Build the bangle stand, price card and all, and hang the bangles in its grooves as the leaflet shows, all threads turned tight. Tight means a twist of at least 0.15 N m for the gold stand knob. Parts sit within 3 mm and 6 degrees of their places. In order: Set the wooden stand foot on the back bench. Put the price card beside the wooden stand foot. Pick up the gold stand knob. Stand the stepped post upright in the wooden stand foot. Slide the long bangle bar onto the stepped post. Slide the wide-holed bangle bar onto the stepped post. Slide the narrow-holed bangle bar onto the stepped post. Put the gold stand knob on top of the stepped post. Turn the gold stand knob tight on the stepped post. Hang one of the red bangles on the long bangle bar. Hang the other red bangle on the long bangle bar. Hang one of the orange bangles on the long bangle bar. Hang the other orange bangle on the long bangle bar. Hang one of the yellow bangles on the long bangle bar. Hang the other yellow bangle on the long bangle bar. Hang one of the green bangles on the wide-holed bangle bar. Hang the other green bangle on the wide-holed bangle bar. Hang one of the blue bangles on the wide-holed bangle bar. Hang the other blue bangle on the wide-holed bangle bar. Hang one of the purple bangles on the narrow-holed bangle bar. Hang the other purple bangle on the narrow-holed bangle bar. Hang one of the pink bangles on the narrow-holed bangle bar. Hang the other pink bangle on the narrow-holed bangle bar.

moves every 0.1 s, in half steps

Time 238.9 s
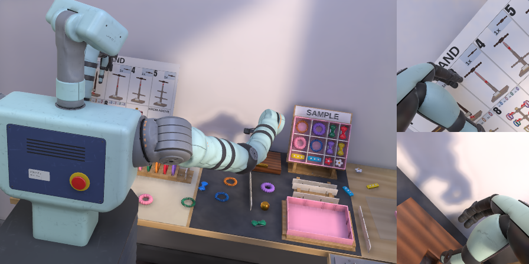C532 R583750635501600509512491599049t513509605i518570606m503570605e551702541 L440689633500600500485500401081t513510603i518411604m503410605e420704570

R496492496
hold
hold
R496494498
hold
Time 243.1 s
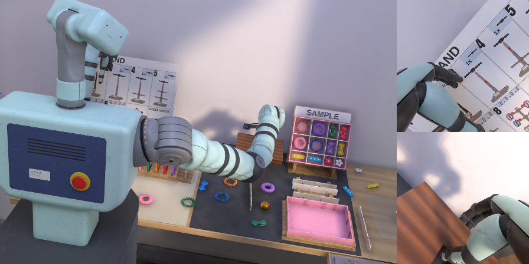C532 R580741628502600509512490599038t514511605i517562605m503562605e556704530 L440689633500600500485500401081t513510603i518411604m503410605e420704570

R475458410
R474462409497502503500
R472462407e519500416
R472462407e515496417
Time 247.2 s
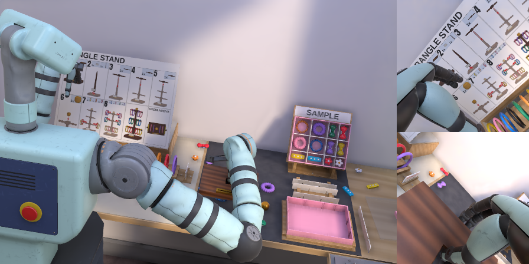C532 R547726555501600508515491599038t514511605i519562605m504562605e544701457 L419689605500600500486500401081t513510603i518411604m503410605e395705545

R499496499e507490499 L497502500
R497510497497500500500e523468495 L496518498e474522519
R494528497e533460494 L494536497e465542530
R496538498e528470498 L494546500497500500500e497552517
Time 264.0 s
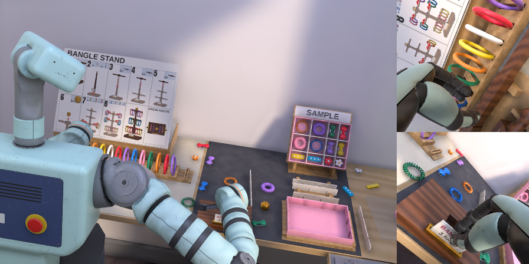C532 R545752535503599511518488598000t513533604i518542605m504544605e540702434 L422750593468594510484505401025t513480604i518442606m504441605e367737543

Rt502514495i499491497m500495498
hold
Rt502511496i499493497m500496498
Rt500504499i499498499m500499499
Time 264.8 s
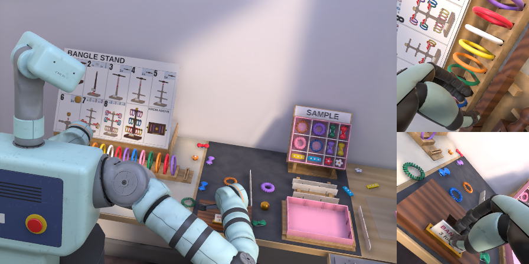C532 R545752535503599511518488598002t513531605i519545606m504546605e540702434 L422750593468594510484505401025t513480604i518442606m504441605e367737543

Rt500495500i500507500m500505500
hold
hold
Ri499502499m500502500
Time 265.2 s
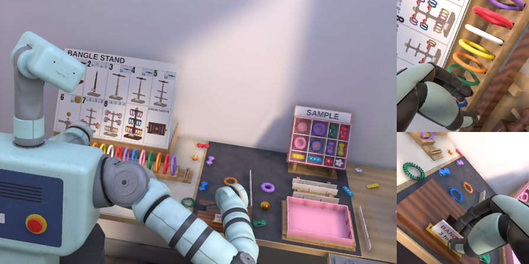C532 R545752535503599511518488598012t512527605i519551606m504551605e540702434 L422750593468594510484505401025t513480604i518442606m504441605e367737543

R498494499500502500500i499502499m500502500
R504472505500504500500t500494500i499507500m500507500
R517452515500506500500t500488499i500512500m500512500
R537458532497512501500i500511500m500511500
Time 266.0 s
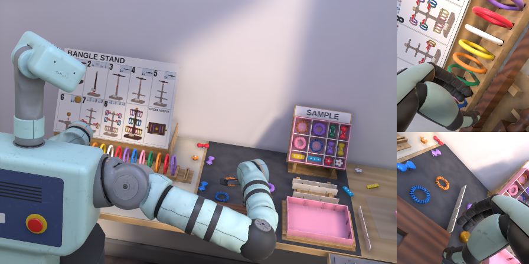C532 R563744550501600505525495597038t512514605i518564605m504564605e550693451 L422750594468594510484505401025t513480604i518442606m504441605e367737543

R574496551494488501500e522490575
R574500551496488500500e517502579
R569508548496488500500e510518579
R548528532496490500500
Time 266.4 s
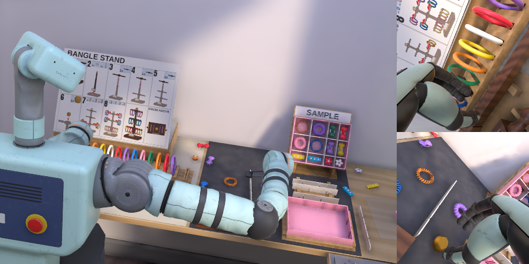C532 R578745560500600501517499598038t512514605i518564605m504564605e554693467 L422750593468594510484505401025t513480604i518442606m504441605e367738543

R523544516
R505532503501498498500
R498510499
R497498498
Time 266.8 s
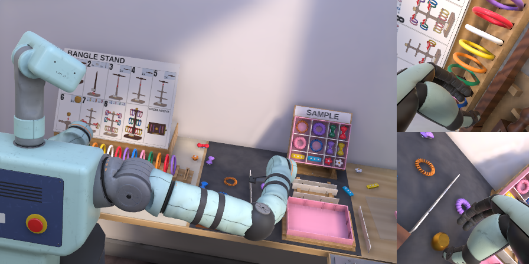C532 R581752563500600500515500599038t512514605i518564605m504564605e553698472 L422750593468594510484505401025t513480604i518442606m504441605e367738543

hold
R498500499
R497522498
R494542499
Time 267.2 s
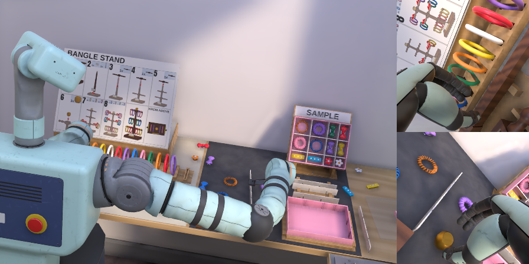C532 R581756563500600500515500599038t512514605i518564605m504564605e553700472 L422750593468594510484505401025t513480604i518442606m504441605e367738543

R497542498
R497532498
R497514498
R497502498
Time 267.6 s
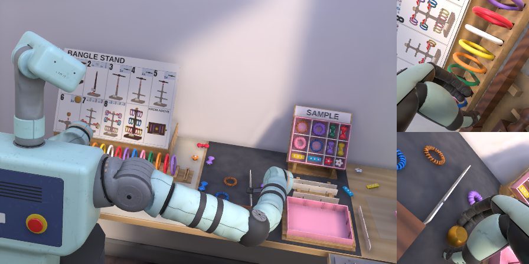C532 R580762563500600500515500599038t512514605i518564605m504564605e551705473 L422750593468594510484505401025t513480604i518442606m504441605e367738543

hold
Rt501505500i500497500m500498500
Rt501507500i500495500m500495500
hold
Rt500505500i500495500m500495500
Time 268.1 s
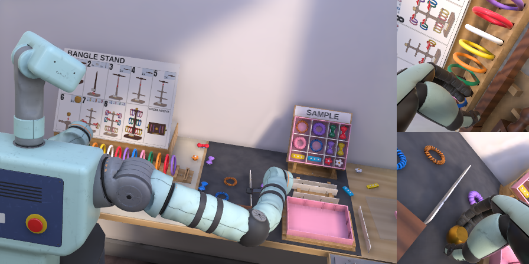C532 R580762563500600500515500599029t513519605i518560605m504561605e551705473 L422750593468594510484505401025t513480604i518442606m504441605e367738543

Rt500505500i500495500m500495500
Rt500505500i500495500m500495500
Rt500499500i500501500m500495500
Rt500506498i500496499m500499499
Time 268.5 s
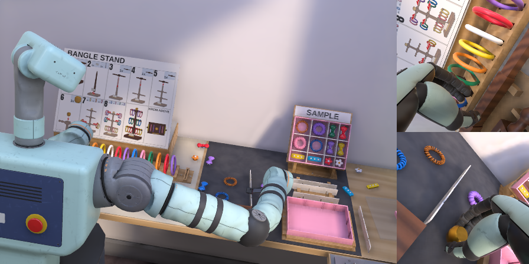C532 R580762563500600500515500599024t513521605i518558606m503556606e551705473 L422750593468594510484505401025t513480604i518442606m504441605e367738543

Rt501513496i500492498m500498499
Rt501516495i500491497m500498498
Rt501514496m500496498
Rt501514496i499490497m500495498
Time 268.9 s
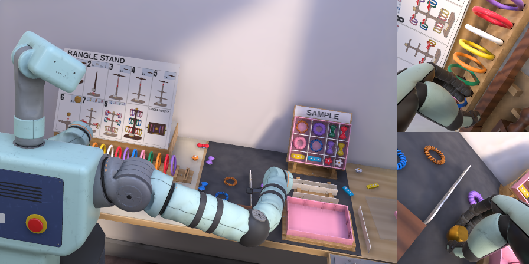C532 R580762563500600500515500599021t513523604i518557605m503557605e551705473 L422750593468594510484505401025t513480604i518442606m504441605e367738543

hold
Rt501514496
hold
R498490499t501515496i500489498
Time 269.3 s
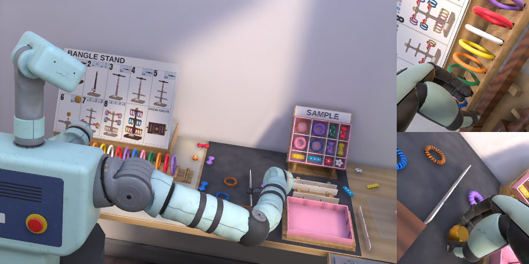C532 R580762563500600500515500599021t513523604i518557605m503557605e551705473 L422750593468594510484505401025t513480604i518442606m504441605e367738543

R500462496
R505434489i499489497m501495499
R520422472
R536420457
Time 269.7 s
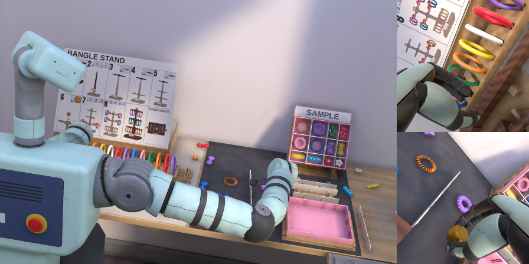C532 R583751560500600500515500599021t513523604i518556605m504557605e553697469 L422750593468594510484505401025t513480604i518442606m504441605e367738543

R546422449
R550424446
R550424442
R550426442498500499500
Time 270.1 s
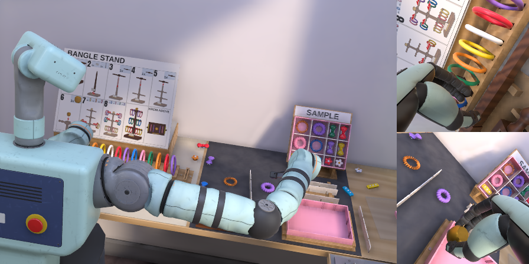C532 R594734549500600501515499599021t513523604i517556605m504556605e554688463 L422750593468594510484505401025t513480604i518442606m504441605e367738543

R550428439
R550432435
R551434433
R547440435
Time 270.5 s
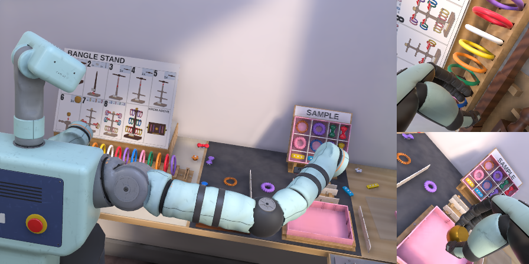C532 R606720535500600500515500599021t513523604i517556605m504556605e554683460 L422750593468594510484505401025t513480604i518442606m504441605e367738543

R527462460
R507486485
hold
hold
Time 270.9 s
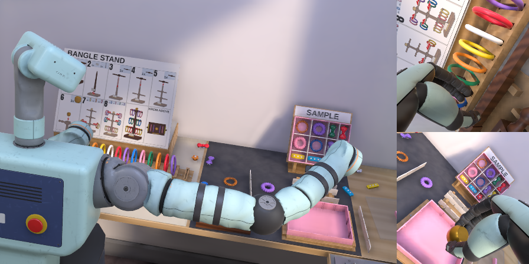C532 R609715530500600500515500599021t513523604i517556605m504556605e554681460 L422750593468594510484505401025t513480604i518442606m504441605e367738543

hold
R496496500 L497496498
R493496503 L493496500 B499499499
R491494506 L489498503 B498498498
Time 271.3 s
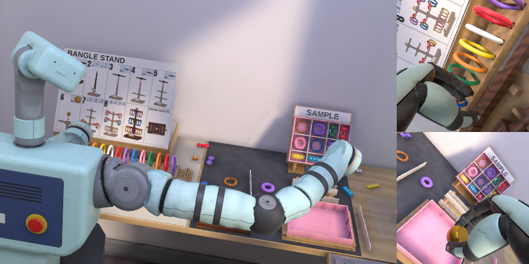C532 R609715531500600500515500599021t513523604i517556605m504556605e554681459 L422750593468594510484505401025t513480604i518442606m504441605e367738543

R490496508 L489496503 B498497498
R486496510500498500500 L486496503502498501500 B498496497
R484496514 L482498506 B497495496
R482496517502498501500 L479498508500498500500 B497494496
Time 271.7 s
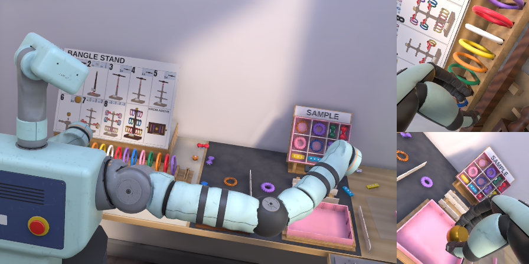C532 R609715530500600499515500599021t513523604i517556605m504556605e555681457 L422750593467594511484506402025t513480604i518442606m504441605e367738543

R481496519 L477496507 B496494495
R479496523500498500500 L476498509500498500500 B496493494
R476494525500496500500 L473498510500498500500 B496492494
R476496530 L470496512500496500500e476494509 B495491493
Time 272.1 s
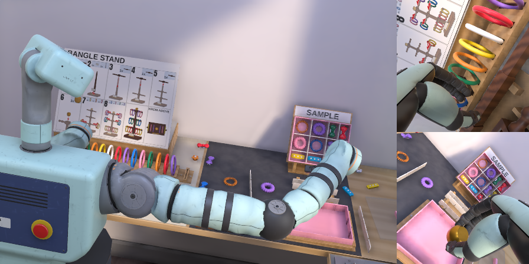C532 R609715531500600500515500599021t513523604i517556605m504556605e558680454 L422750594467594511483505402025t513480604i518442606m504441605e367737542

R475496532500498500500 L467496513 B494491492
R472494532501496498500 L465496512500496500500 B494490492
R469494535 L463498513 B494489492
R468496537502496501500 L462498515500496500500 B493489492
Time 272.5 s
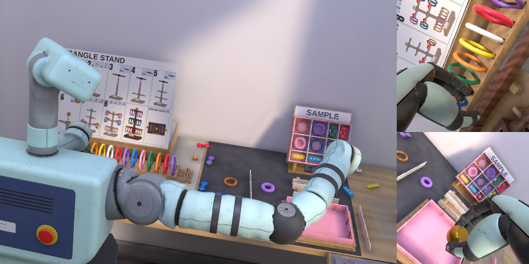C532 R609715531501600499515500599021t513523604i517556605m504556605e563679450 L422750594467594510484505401025t513480604i518442606m504441605e367736541

R467496539 L461496517500496500500 B493489491
R465494540502496501500 L459496517500496500500 B493488490
R464494542 L455498517500496500500e465488506 B492487490
R463496544500496500500 L455498517500496500500e462486507 B492487490
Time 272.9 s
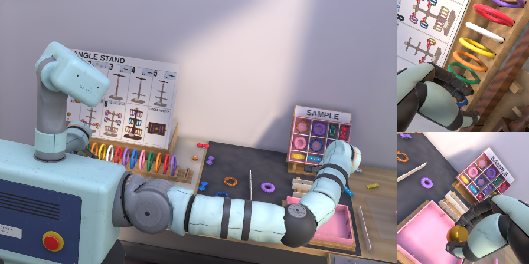C532 R609715531500600500515500599021t513523604i517556605m504556605e568676446 L421750594467594510484505401025t513480604i518442606m504441605e367735539

R462496543500494500500 L455496517500496500500 B492487489
R461496545 L454498520500496500500 B491486489
R461494548503496499500 L453496519500494500500 B491486489
R462494546503494499500 L452496517 B492486489
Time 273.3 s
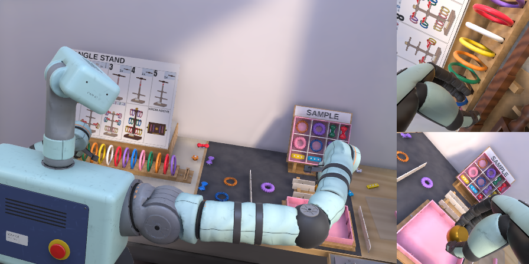C532 R609715531501600500515500599021t513523604i517556605m504556605e573673442 L421750593467594510484505401025t513480604i518442606m504441605e367733536

R460496547 L451498519502496501500 B492485488
R460496548500496500500e506508536 L451498521502494501500e463482503 B491485488
R461496548500494500500e505516537 L451496522500494500500e480486504 B491486489
R459494548502494501500 L450496520e465484500 B491486489
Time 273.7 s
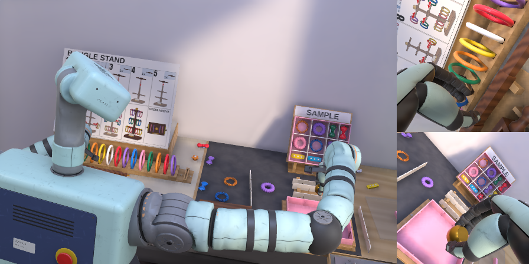C532 R609716530500600499515501599021t513523604i517556605m504556605e579674439 L421750593467594510484505401025t513480604i518442606m504441605e368730533

R457494549502496501500 L448498519500496500500e460480502 B491486489
R460496548502496501500 L451496519500494500500 B492486489
R461496549500496500500 L451498519 B492486488
R462496547501496498500 L453498520500496500500 B491486489
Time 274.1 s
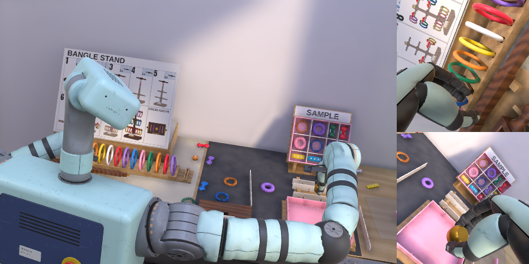C532 R608715531500600499515501599021t513523604i517556605m504556605e585679438 L421750593467594510483505402025t513480604i518442606m504441605e368727530

R463496546503494499500 L454496519501494498500 B491486489
R462496543 L453496516 B492486489
R463496544500496500500 L455496518502496501500 B493487490
R465496545500496500500 L457498519 B493488490
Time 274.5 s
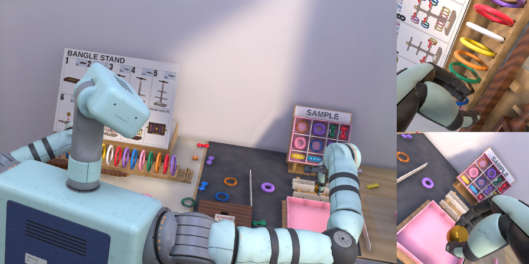C532 R608715530500600500515500599021t513523604i517556605m504556605e589683437 L421750593467594511484506402025t513480604i518442606m504441605e369724526

R466496543500496500500 L458500517500496500500 B492488490
R467494540500496500500 L461498516500496500500 B493488491
R470494534 L462494513500496500500e481482500 B494489492
R472498535502496501500 L464498514500496500500 B494490492
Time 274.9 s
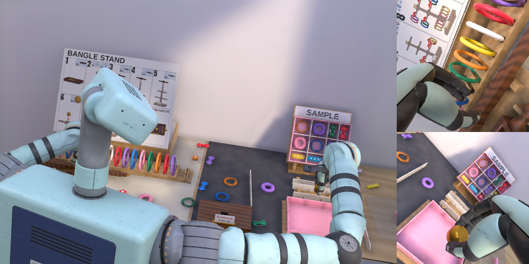C532 R608715530500600499515501599021t513523604i517556605m504556605e592686437 L421750593467594510484505401025t513480604i518442606m504441605e371721523

R473496533t502516495i500490497m500495498 L466498514 B494490492
R474496530501498498500 L469498513500498500500 B494490493
R477496527501496498500 L472496510500496500500 B495491493
R478496525 L474496509 B495493494
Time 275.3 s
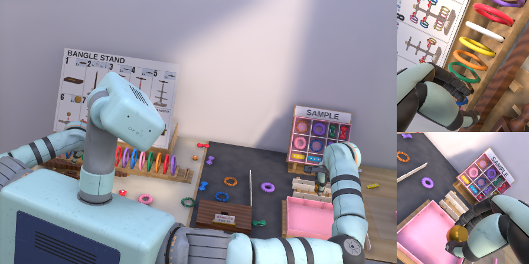C532 R608715530501600500515500599021t513523604i518556605m504556605e594687436 L421750593467594510484505401025t513480604i518442606m504441605e373718520

R481498523 L476498510500498500500 B496493494
R479496521500498500500 L477498508 B496494495
R485496517 L482496505500498500500 B497495496
R486494513 L484496504 B497495496
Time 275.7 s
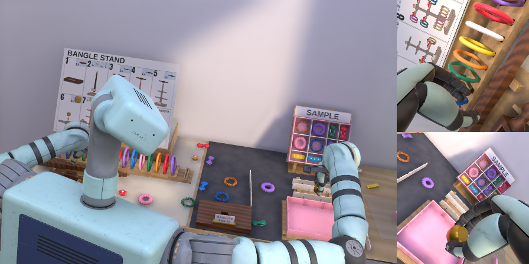C532 R608715530500600500515500599021t513523604i518556605m504556605e595688436 L421750593467594510484505401025t513480604i518442606m504441605e374717518

R489496511 L486498505 B498496497
R492496508502498501500 L489496501 B498497498
R494496507 L493498502500498500500
R495496503 L496498501
